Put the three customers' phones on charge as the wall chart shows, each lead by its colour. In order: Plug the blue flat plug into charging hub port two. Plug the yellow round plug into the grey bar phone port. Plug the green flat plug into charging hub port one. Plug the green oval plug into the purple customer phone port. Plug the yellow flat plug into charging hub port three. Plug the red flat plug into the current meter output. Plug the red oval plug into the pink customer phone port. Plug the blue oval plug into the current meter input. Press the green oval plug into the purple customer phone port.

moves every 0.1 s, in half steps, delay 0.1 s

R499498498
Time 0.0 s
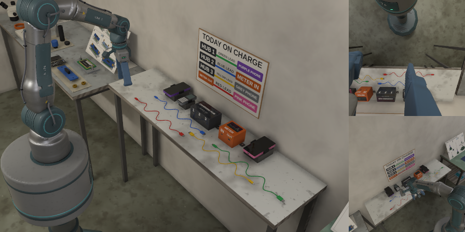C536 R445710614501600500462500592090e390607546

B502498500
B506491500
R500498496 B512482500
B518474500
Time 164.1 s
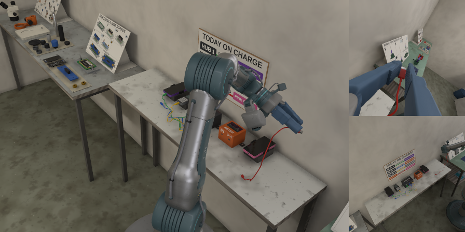C536 R610686493574543447447487416014e525613453

hold
hold
R496508497500498500500
R491522500502496499500
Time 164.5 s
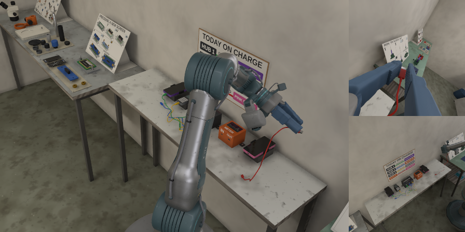C536 R610686493574543447447487416014e525613453

R486544503502492499500
R480566506501488502500
R475584509501484502500
R472594510501482502500
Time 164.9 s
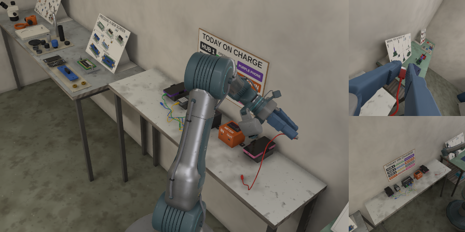C536 R606698494577543453453488412014e525614456

R469600510501480502500
R469600510501480502500
R469600514501482502500
R471598518501482502500
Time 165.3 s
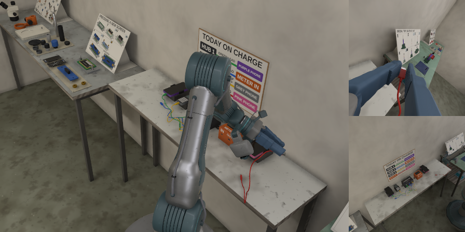C536 R600720497583543465467488407014e525619467

R472596524501480502500
R470594529501478502500
R470594534501478502500
R471592536501480502500
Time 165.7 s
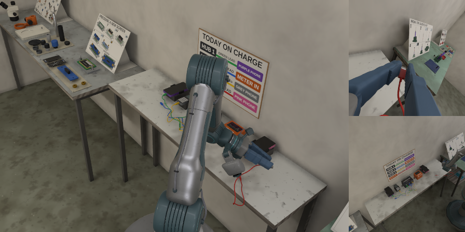C536 R594742504588543477481488403014e526630482

R471586540501478502500
R470578545501474502500
R464566553501472502500
R461552563501468502500
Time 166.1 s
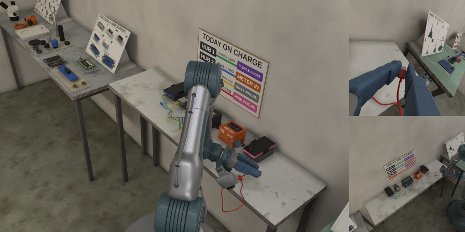C536 R587761513590543493498487401014e523642495

R457540572501466502500
R455532578501464502500
R455526582503464501500
R456522584502464499500
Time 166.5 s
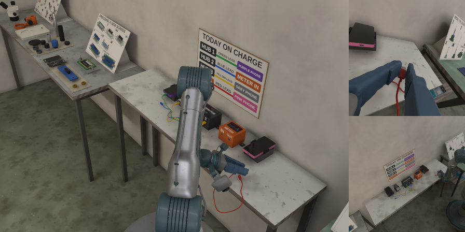C536 R577770529589544515523488403014e517649502

R456518589500466500500
R456512593500470500500
R456508598501474502500
R458504601501478502500
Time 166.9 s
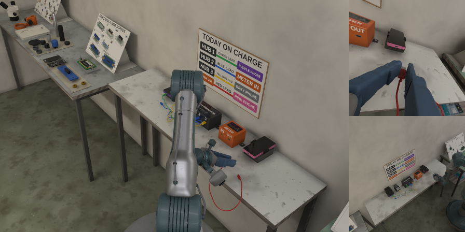C536 R567774549583543535544487411014e511654505

R465502602503478501500
R476500601503480501500
R488500592503482501500
R496500579504484498500
